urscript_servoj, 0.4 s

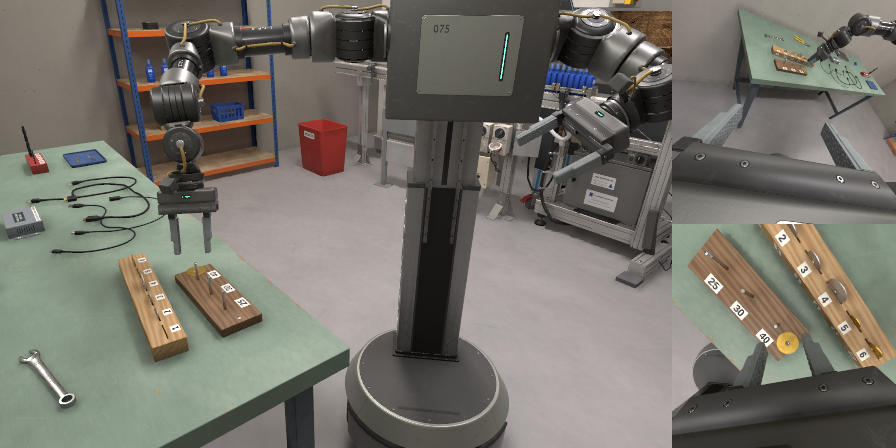R joints 82 79 -105 99 -51 -6 -87, 458 -549 928, 27 7 -96, 26 -97 0, 49. L joints 53 48 -41 133 -60 1 -78, 437 103 1143, 17 -85 -50, -90 -34 27, 110. Torso joints 828. Camera 1251 -149 1375, -90 -12 -42, -13 99 0
servoj([1.4376, 1.3772, -1.8318, 1.7237, -0.8975, -0.0997, -1.5252]) # right
rq_move(141) # right
servoj([0.9254, 0.8451, -0.7117, 2.3174, -1.0470, 0.0132, -1.3589]) # left
rq_move(0) # left
set_torso([0.828])

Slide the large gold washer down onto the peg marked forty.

servoj([1.4057, 1.3448, -1.8433, 1.6885, -0.8814, -0.1030, -1.5247]) # right
servoj([0.9249, 0.8455, -0.7116, 2.3164, -1.0466, 0.0143, -1.3599]) # left
